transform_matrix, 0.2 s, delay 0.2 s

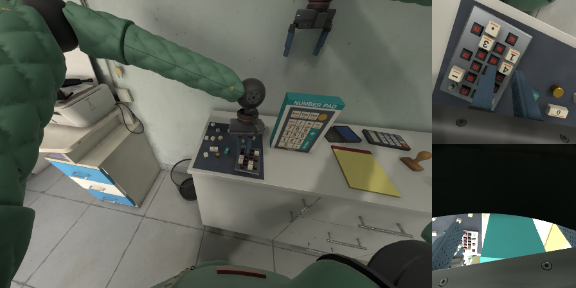R 740 -406 327, 0 0 -100, 0 -100 0, 110. L 501 -154 63, -21 3 -98, 13 99 0, 21. Camera 142 -14 465, 71 -7 -70, -11 -99 0
right matrix: 1.000 0.000 -0.001 0.740 0.000 -1.000 0.001 -0.406 -0.001 -0.001 -1.000 0.327; gripper: 0.110
left matrix: -0.969 0.127 -0.210 0.501 0.124 0.992 0.032 -0.154 0.213 0.005 -0.977 0.063; gripper: 0.021

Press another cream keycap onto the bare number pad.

right matrix: 1.000 0.000 -0.003 0.741 0.000 -1.000 0.002 -0.406 -0.003 -0.002 -1.000 0.326
left matrix: -0.911 -0.363 -0.194 0.597 -0.356 0.932 -0.073 -0.110 0.207 0.003 -0.978 0.061
